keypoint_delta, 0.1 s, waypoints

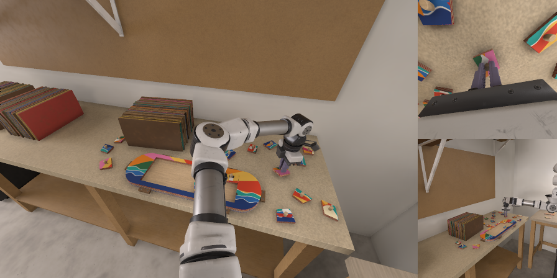R 318 570 509, 0 100 0, 9 0 -100, 10. Base. Head 11 39. Camera 607, 0 63 78, 100 0 0

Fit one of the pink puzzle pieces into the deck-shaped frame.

R490466501501500490499500510
